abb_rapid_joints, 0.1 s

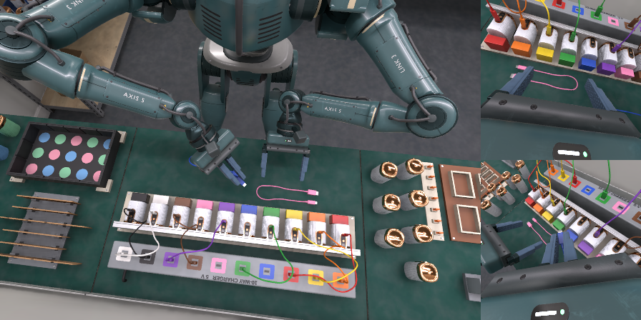R joints 105 27 -127 123 21 -32 -92, 424 29 182, 44 62 -65, 81 -58 0, 11. L joints 75 41 -125 137 -1 -92 -63, 374 151 102, 78 2 -62, 2 -100 0, 100. Torso joints 422. Base. Camera 606 63 825, -34 -5 -94, -13 99 -1
T_ROB_R: MoveAbsJ [104.9,26.8,-126.8,123.2,20.8,-32.2,-91.9], vmax, fine, tool0;
T_ROB_R: g_MoveTo 10.8;
T_ROB_L: MoveAbsJ [74.9,40.5,-125.2,137.5,-0.6,-92.5,-63.3], vmax, fine, tool0;
T_ROB_L: g_MoveTo 100.3;
Set_torso [421.8];
Set_base [0.0,0.0,0.0];

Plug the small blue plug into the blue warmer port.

T_ROB_R: MoveAbsJ [114.1,23.3,-121.9,125.3,35.5,-41.8,-87.9], vmax, fine, tool0;
T_ROB_R: g_MoveTo 0.0;
T_ROB_L: MoveAbsJ [73.7,39.8,-125.6,139.6,-1.9,-96.4,-62.7], vmax, fine, tool0;
Set_base [-0.2,0.1,0.0];
